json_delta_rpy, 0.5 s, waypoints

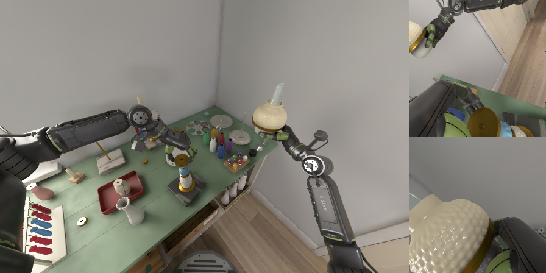R 563 -253 291, 56 82 -11, 83 -56 0, 72, tips 14 5 124, 23 91 126, 6 93 125, -10 43 56, -22 41 51. L 436 94 235, -1 -1 -100, -5 100 -1, 51, tips 15 -12 124, 24 -78 126, 7 -78 125, -10 -43 56, -22 -42 51. Base. Head 1 43. Camera 107 0 665, 73 1 -68, 1 -100 0

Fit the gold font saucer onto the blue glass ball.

{"right": {"position": {"x": -0.3, "y": 0.1, "z": 2.0}, "rotation": {"roll": -0.1, "pitch": -0.1, "yaw": 0.0}, "grip": 0.59, "thumb": {"thumb_x": 5.5, "thumb_y": 55.0, "thumb_z": -17.0}, "index": {"index_x": -3.3, "index_y": -32.2, "index_z": -3.0}, "middle": {"middle_x": 1.0, "middle_y": -31.1, "middle_z": -7.0}, "ring": {"ring_x": -0.7, "ring_y": -0.8, "ring_z": 0.3}, "little": {"little_x": 0.3, "little_y": 0.0, "little_z": 0.0}}, "left": {"position": {"x": -0.5, "y": -1.7, "z": -28.3}, "rotation": {"roll": 0.0, "pitch": -0.1, "yaw": 0.0}, "grip": 0.38, "thumb": {"thumb_x": 1.1, "thumb_y": -18.4, "thumb_z": -2.2}, "index": {"index_x": -0.9, "index_y": 10.2, "index_z": -1.2}, "middle": {"middle_x": -0.1, "middle_y": 9.1, "middle_z": -2.0}, "ring": {"ring_x": -0.2, "ring_y": -0.2, "ring_z": -0.2}, "little": {"little_x": 0.8, "little_y": 0.8, "little_z": 0.7}}, "head": {"pan": 0.0, "tilt": -0.1}}
